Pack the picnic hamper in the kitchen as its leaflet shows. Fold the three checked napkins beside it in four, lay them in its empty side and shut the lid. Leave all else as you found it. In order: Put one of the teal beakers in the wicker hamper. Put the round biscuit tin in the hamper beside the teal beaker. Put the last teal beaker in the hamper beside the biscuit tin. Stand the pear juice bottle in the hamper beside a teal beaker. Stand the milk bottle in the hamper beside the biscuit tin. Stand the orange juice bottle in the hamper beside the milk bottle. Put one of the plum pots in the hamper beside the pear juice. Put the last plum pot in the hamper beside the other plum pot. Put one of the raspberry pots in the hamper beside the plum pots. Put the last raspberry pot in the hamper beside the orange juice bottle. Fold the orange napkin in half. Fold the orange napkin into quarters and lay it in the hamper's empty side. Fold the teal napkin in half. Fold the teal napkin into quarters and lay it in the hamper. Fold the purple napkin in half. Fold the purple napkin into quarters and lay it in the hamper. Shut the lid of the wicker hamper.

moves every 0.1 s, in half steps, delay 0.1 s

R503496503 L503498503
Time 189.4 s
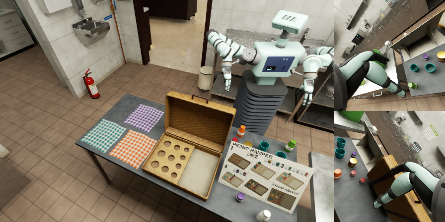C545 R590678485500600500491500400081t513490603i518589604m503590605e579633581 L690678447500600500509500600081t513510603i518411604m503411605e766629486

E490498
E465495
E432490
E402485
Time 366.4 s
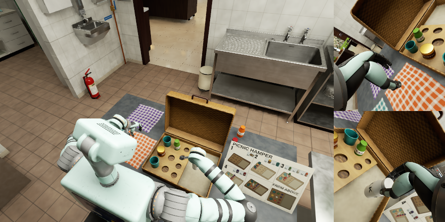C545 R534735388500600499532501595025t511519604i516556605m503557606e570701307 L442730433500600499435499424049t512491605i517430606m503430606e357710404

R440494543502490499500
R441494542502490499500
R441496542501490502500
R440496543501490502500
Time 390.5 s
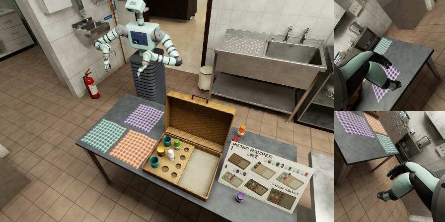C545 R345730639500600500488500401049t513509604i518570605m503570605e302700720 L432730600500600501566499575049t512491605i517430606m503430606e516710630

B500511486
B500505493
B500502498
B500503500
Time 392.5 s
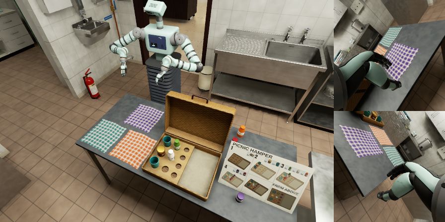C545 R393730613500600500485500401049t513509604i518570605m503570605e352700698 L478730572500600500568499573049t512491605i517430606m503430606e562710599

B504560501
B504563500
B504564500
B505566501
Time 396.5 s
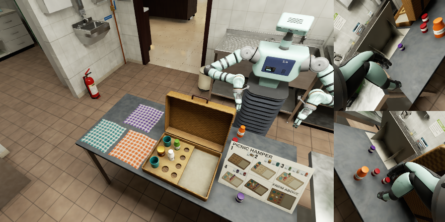C545 R619730485500600500487500401049t513509604i518570605m503570605e579700568 L705730445500600501567500574049t512491605i517430606m503430606e790710472

B501507501
hold
hold
hold
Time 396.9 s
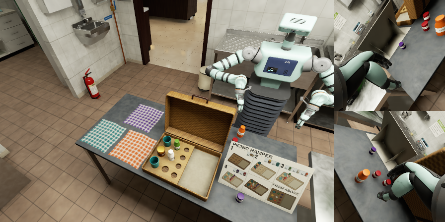C545 R622730483500600500487500401049t513509604i518570605m503570605e582700566 L708730443500600501567499574049t512491605i517430606m503430606e793710471

hold
hold
hold
B501500500
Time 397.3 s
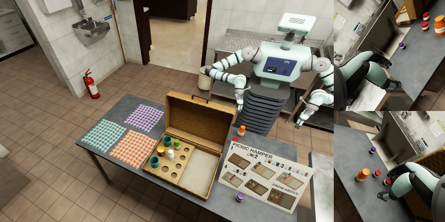C545 R621730483500600500487500401049t513509604i518570605m503570605e582700566 L708730443500600501567499574049t512491605i517430606m503430606e793710471

B508498500
B522494500
B534490500
B538489500
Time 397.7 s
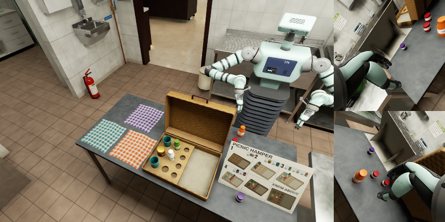C545 R619729480499600499487499401049t513509604i518570605m503570605e579700562 L705729440499600500567501574049t512491605i517430606m503430606e790710467

B532491500
B519495500
hold
hold
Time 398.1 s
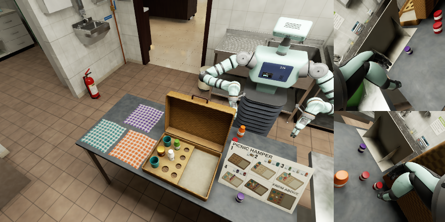C545 R607732467501600501487501401049t513509604i518570605m503570605e570700552 L694731427501600502567498574049t512491605i517430606m503430606e781710457

hold
hold
hold
hold
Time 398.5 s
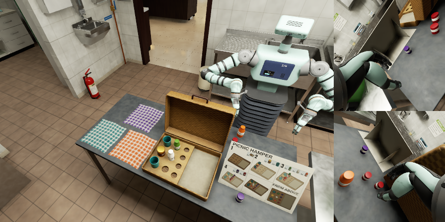C545 R611729471500600499487499401049t513509604i518570605m503570605e570700552 L697729431500600500567500574049t512491605i517430606m503430606e782710457

hold
hold
hold
R506496505t500499500 L504496505t500501500m500499500
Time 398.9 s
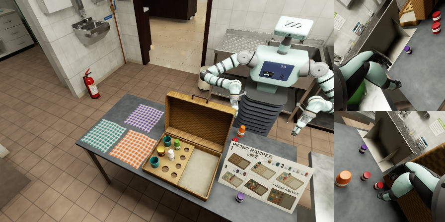C545 R609730469500600500487500401049t513509604i518570605m503570605e570700552 L696730429500600501567499574049t512491605i517430606m503430606e781710457

R507504500t500496500i500503500m500504500 L489506496t500505500i501495500m500494500
R512510496 L473516487
R521514495i500503500 L460522483
R529518499500502500500 L453526483
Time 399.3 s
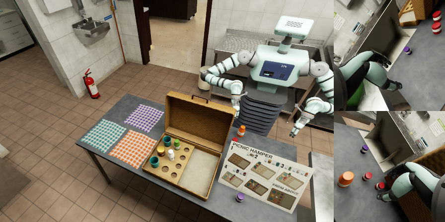C545 R612732469500600500487500401055t513506604i518573605m503573605e571701551 L692732428500600501567499574057t512495605i518426606m503425606e779711456

R533520501 L453530483
R534518499 L450530482
R533518501 L450530482
R532520499500502500500 L449530481498498501500
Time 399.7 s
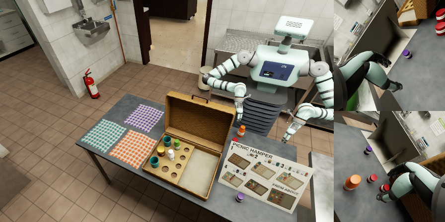C545 R619737468500600500486500401056t513505604i518574605m503574605e574706547 L681740423501600501567499574059t512496605i518425606m503424606e768716455

R532520496 L449530481
R533520498 L449530481
R532520499 L450530480
R532520499500502500500 L451530481
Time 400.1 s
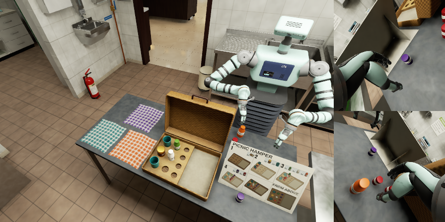C545 R625741467500600500485500401056t513505604i518574605m503574605e578712544 L671746419501600501566499575059t512496605i518425606m503424606e756718454

R532520499 L450530482497500502500
R529522499 L450532482
R523526501 L450530480
R517528500 L450530480
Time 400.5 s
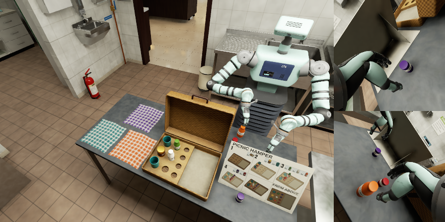C545 R632747467500600500484500401056t513505604i518574605m503574605e583717541 L658755414500600500566500575059t512496605i518425606m503424606e745719454

R513530500 L455534483498498501500
R507532502 L462538486
R504534502 L474546492
R503532500 L488550497
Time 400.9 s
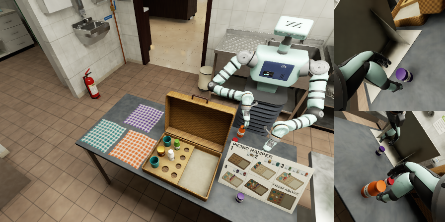C545 R634755467500600500484500401056t513505604i518574605m503574605e586721542 L648764410500600500566499575059t512496605i518425606m503424606e734718454

R501528502 L497548500
R502524503 L503542500
R501518502498502501500 L502530503
R501510502 L501518502
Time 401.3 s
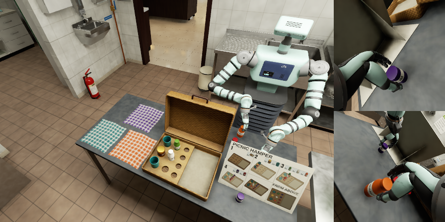C545 R634762467500600500484500401056t513505604i518574605m503574605e587723544 L647775409500600500566500575059t512496605i518425606m503424606e730720457

L503506500
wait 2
L501498502
R502498499t500503500i500498500m500497500 Lt500497500i500501500m500503500
R500500497t500509500i500492500m500492500 L499498498t500492500i500507500m500508500
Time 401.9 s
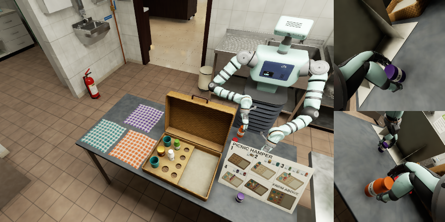C545 R634763467499600500483500401056t513505604i518574605m503574605e588723545 L648777409500600500566500575059t512496605i518425606m503424606e730720457

R499500498t500513500i500488500m500488500 L498498497t500488500i500510500m500512500
Rt500512500i500488500m500488500 L497498500t500489500i500510500m500512500
Rt500510500i500488500m500488500 Lt500489500i500511500m500513500
Rt500510500i500489500m500489500 Lt500490500i500512500m500506500
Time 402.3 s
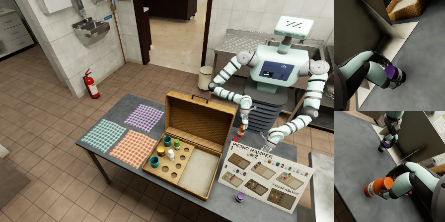C545 R634763466499600500483500401035t513516605i518563605m503563605e588723545 L647777408500600500566500575040t512486605i518434606m503435606e729720457

Rt500498500i500499500m500498500 Lt500502500i500507500m500501500
Rt501511497i500493498m500498499 Lt501494498i499505498m500503498
Rt502525492i499486495m500495497 Lt502480495i499511496m500508497
Rt503534487i499480492m501490496 Lt503469490i499517494m500510496
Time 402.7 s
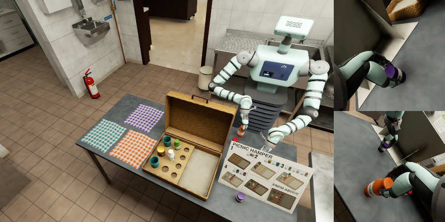C545 R634763466499600500483500401028t513517605i518558606m503558606e588723545 L647777409500600500566500575033t512486605i518440606m503439606e728720457

Rt503531487i499480492 Lt502475493i499514496m501508497
Rt504532487i499478492m501487496 Li499515496m501509497
Lt502476493
Rm500487495 Lt502475493
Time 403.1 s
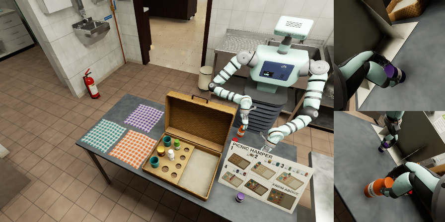C545 R634763466499600500483500401025t513520604i517557605m504558605e588723545 L647777409500600500566500575030t513483604i518440605m503440605e728720457

Rt503532487
Lt502474492i499516495m500510497
Lt502473491i499517495
hold
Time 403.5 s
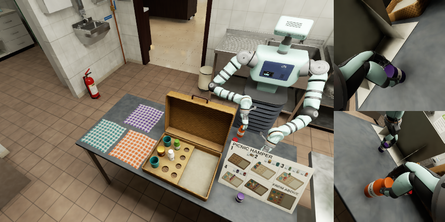C545 R634763466499600500483500401025t513520604i516557605m503557605e588723545 L647777409500600500566500575030t513483604i518440605m503440605e728720457

Lt502472491i500518495
Lm501511497
Lt502471490i499519494
L503496500
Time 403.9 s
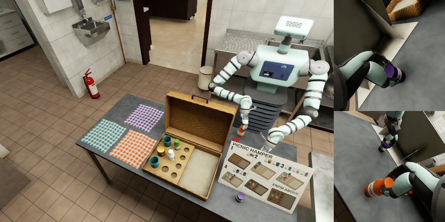C545 R634763466499600500483500401025t513520604i516557605m503557605e588723545 L647777409500600500566500575030t512483604i519441605m503440605e728720457

Lt503470490i498519494m501512496
Lt503470489i499520494
Lt503469489
Lt503468488i499521493
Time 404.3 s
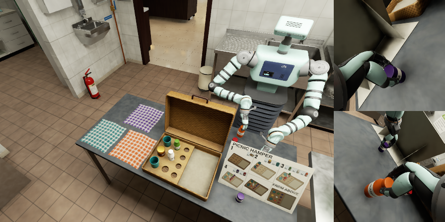C545 R634763466499600500483500401025t513520604i516557605m503557605e588723545 L647777408500600500566500575030t512483604i518441605m503440606e729720457

Lm501513496
R503492500t501532487 L501488502t504467487
R501482502 L501474502
R501472502 L504458502
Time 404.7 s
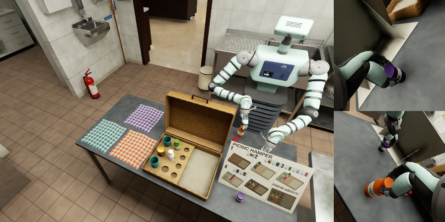C545 R634763466499600500483500401025t513520604i516557605m503557605e588723545 L647776408500600500566500575030t512482604i518441605m503440606e729720457

R503462500 L504442502
R503456500e489484486 L501434502
R501456502 L501434502
R501456502 L506436501
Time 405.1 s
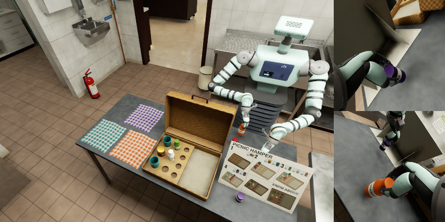C545 R634756466499600500483499401025t512520604i516557605m503558605e586721543 L647765409500600500566501575029t512482604i518440605m503440606e731718455

R501456502 L511440504e513484483
R501458502 L520446510
R500458500 L535456514
R498460501 L547464520
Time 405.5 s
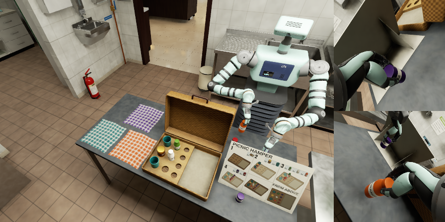C545 R634748466500600500483500401025t511520604i516557605m503558605e585719540 L648754409500600499566501575029t512482604i518440605m503440606e735716452

R492462503 L554470522
R485466503500498500500 L557472523
R480470503 L555474524502502499500
R474472502 L555474524
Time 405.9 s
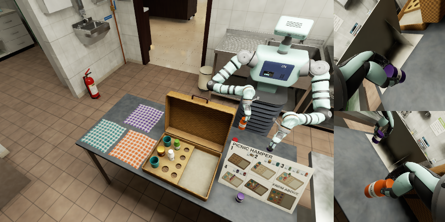C545 R632739466500600500484500401024t511520604i516555605m503558605e582715539 L660746414499600499566501575029t512482604i518440605m503440606e746717452

R468474504500498500500 L558474524
R466478505 L557474523
R466478505 L557474523
R465476503500498500500 L558474524
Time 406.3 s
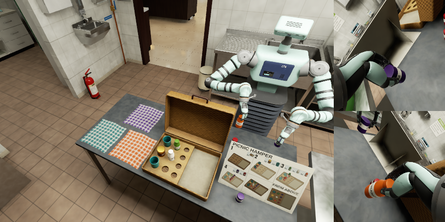C545 R625735467500600500485500401024t511520604i516555605m503558605e578710542 L672740418500600499566501575029t512482604i518440605m503440606e758717453

R468476504 L558474524
R466478505 L557474523
R465478503 L555474524502502499500
R470480503500498500500 L551476522
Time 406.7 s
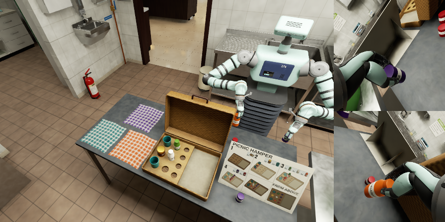C545 R618731467500600500486500401024t511520604i516555605m503558605e574705546 L683735423500600499566501575029t512482604i518440605m503440606e770716455

R475480503 L546480518
R481484504 L535484514
R485488503 L524486509
L515492507
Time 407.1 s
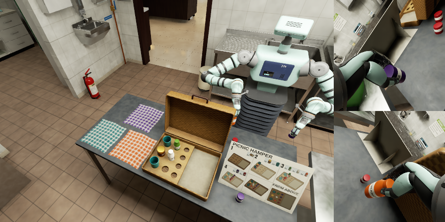C545 R611727467500600500487500401024t511520604i516555605m503558605e571701549 L695730427500600500567501574029t512482604i518440605m503440606e779712457

R498496501t505532487i501482493m501486494
hold
hold
hold
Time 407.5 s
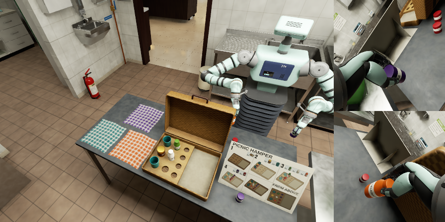C545 R610726467500600500487500401024t511520604i518555605m502558605e571701550 L696730428500600500567500574029t512482604i518440605m503440606e781711457

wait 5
Lt504468488m501514495
hold
hold
hold
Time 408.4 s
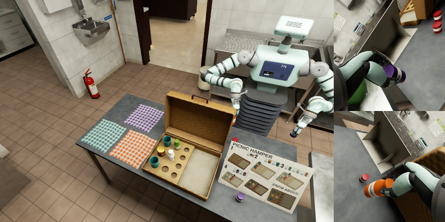C545 R610726467500600500487500401023t512520604i519554605m503558605e571701550 L696730428500600500567500574029t512482604i518440605m503440606e781711457

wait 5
Rt505532487
hold
hold
hold
